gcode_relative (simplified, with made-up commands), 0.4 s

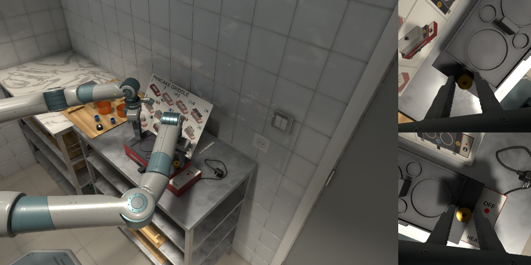R 736 -329 100, 16 5 -99, 28 -96 -1, 40. L 730 -64 99, 3 -4 -100, -69 -72 1, 40. Base. Camera 170 -940 981, 58 50 -65, 69 -72 5

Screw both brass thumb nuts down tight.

T1 G91 G1 X-1.2 Y0.2 Z0.4 A-1.7 B5.5 C0.0 S40.2
T2 G91 G1 X-0.4 Y1.0 Z0.0 A0.8 B0.7 C-0.1 S39.6
